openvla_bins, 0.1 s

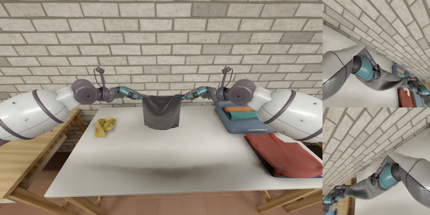R 122 -55 613, -94 25 23, 17 -24 95, 0, tips 19 48 152, 25 69 153, 9 56 81. L -106 -55 614, 94 26 22, 15 26 -95, 0, tips 20 -48 152, 25 -70 154, 9 -56 81. Base. Head 0 38. Camera 1502, 0 -79 -62

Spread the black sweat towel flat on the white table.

128 129 131 109 128 133 0 128 128 128 128 128 128 128 128 128 128 129 131 109 128 125 0 128 128 128 128 128 128 128 128 128 128 128 128 128 128
